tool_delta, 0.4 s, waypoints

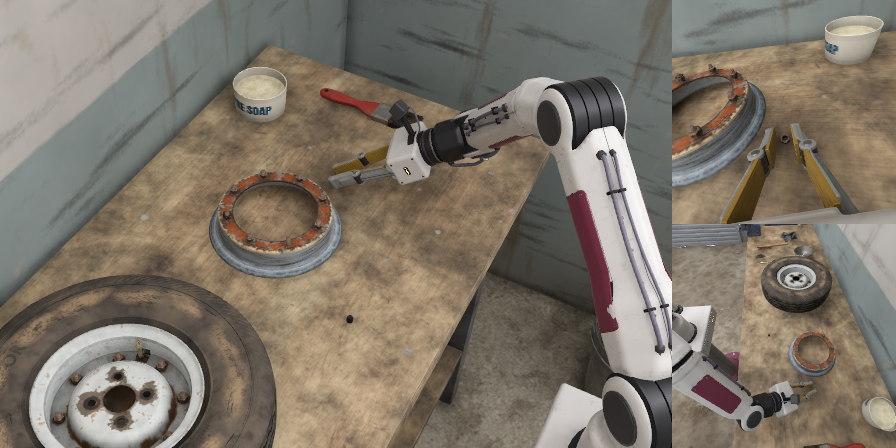R 59 1147 1229, -81 56 18, 22 0 98, 22. Camera 1167, 3 72 69, 100 -4 0

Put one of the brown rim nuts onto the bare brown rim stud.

R504499495500500500486
